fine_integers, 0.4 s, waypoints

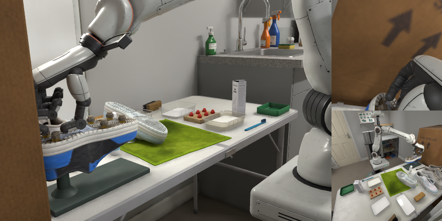R 457 529 862, 3 11 -99, 41 90 11, 8, tips 24 45 155, 25 88 157, 9 61 104, -14 57 92, -30 55 83. Base. Camera -164 844 1072, 66 -71 -24, -73 -68 -3
45673,52916,86180,6605,30560,1759,850,2444,4510,15477,2486,8831,15672,907,6148,10398,-1423,5662,9177,-3039,5514,8324,0,0,0

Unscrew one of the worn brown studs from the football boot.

45660,52779,86222,10619,29154,1655,828,2404,4464,15499,2479,8862,15653,832,6197,10528,-1398,5683,9336,-2997,5543,8379,8,9,0
